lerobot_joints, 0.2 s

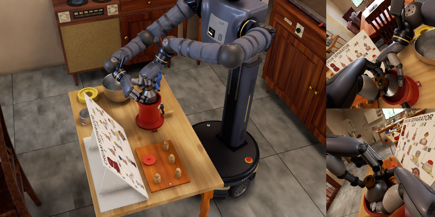R joints 52 19 -46 65 109 -74 -4, 538 15 163, -66 56 -50, 64 76 0, 60, tips 16 8 124, 24 84 125, 8 82 125, -10 43 56, -22 42 51. L joints 105 24 -107 110 62 -69 86, 528 21 212, -1 0 -100, -99 14 1, 22, tips 16 -28 124, 24 -66 125, 6 -66 125, -10 -40 62, -21 -39 56. Torso joints 707. Base. Camera 1229 1145 1228, -43 -62 -66, -82 57 0
{"right_j1.pos": 51.9, "right_j2.pos": 18.7, "right_j3.pos": -46.0, "right_j4.pos": 65.2, "right_j5.pos": 108.6, "right_j6.pos": -74.5, "right_j7.pos": -4.2, "right_grip.pos": 63, "right_thumb_x.pos": 16.0, "right_thumb_y.pos": 8.0, "right_thumb_z.pos": 124.3, "right_index_x.pos": 24.3, "right_index_y.pos": 83.7, "right_index_z.pos": 125.3, "right_middle_x.pos": 7.5, "right_middle_y.pos": 82.3, "right_middle_z.pos": 125.0, "right_ring_x.pos": -9.8, "right_ring_y.pos": 42.9, "right_ring_z.pos": 55.5, "right_little_x.pos": -22.3, "right_little_y.pos": 41.5, "right_little_z.pos": 50.6, "left_j1.pos": 105.4, "left_j2.pos": 24.4, "left_j3.pos": -107.3, "left_j4.pos": 109.9, "left_j5.pos": 62.2, "left_j6.pos": -68.9, "left_j7.pos": 86.1, "left_grip.pos": 23, "left_thumb_x.pos": 15.7, "left_thumb_y.pos": -28.4, "left_thumb_z.pos": 124.2, "left_index_x.pos": 23.9, "left_index_y.pos": -66.2, "left_index_z.pos": 125.0, "left_middle_x.pos": 5.8, "left_middle_y.pos": -65.6, "left_middle_z.pos": 125.0, "left_ring_x.pos": -9.9, "left_ring_y.pos": -40.2, "left_ring_z.pos": 62.2, "left_little_x.pos": -21.3, "left_little_y.pos": -39.5, "left_little_z.pos": 56.5, "t1.pos": 706.9, "forward.pos": 0.0, "left.pos": 0.0, "turn_left.pos": 0.0}

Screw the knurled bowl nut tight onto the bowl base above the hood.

{"right_j1.pos": 51.8, "right_j2.pos": 18.7, "right_j3.pos": -46.0, "right_j4.pos": 65.0, "right_j5.pos": 108.5, "right_j6.pos": -74.5, "right_j7.pos": -4.4, "right_grip.pos": 47, "right_thumb_x.pos": 15.0, "right_thumb_y.pos": 43.1, "right_thumb_z.pos": 117.3, "right_index_x.pos": 22.1, "right_index_y.pos": 64.7, "right_index_z.pos": 123.1, "right_middle_x.pos": 6.8, "right_middle_y.pos": 66.2, "right_middle_z.pos": 121.9, "right_ring_x.pos": -10.0, "right_ring_y.pos": 42.6, "right_ring_z.pos": 55.7, "right_little_x.pos": -22.1, "right_little_y.pos": 41.5, "right_little_z.pos": 50.5, "left_j1.pos": 105.6, "left_j2.pos": 30.2, "left_j3.pos": -108.6, "left_j4.pos": 109.0, "left_j5.pos": 68.2, "left_j6.pos": -51.8, "left_j7.pos": 58.4, "left_grip.pos": 8, "left_thumb_x.pos": 14.8, "left_thumb_y.pos": -36.3, "left_thumb_z.pos": 122.3, "left_index_x.pos": 22.8, "left_index_y.pos": -61.1, "left_index_z.pos": 124.0, "left_middle_x.pos": 5.9, "left_middle_y.pos": -62.0, "left_middle_z.pos": 123.9, "left_ring_x.pos": -9.9, "left_ring_y.pos": -40.2, "left_ring_z.pos": 59.4, "left_little_x.pos": -20.3, "left_little_y.pos": -40.5, "left_little_z.pos": 54.8, "t1.pos": 706.3, "forward.pos": -0.2, "left.pos": 0.0, "turn_left.pos": 0.0}
